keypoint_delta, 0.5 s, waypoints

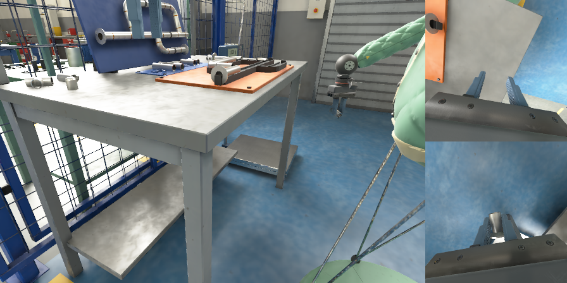R 584 337 1044, 2 100 -6, -98 0 -21, 24. L -124 2 494, 0 100 0, -39 0 -92, 46. Camera 943, 0 43 90, 100 -1 0

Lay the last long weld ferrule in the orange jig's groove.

R454304516469498476516498498 L500500500501500500501500500
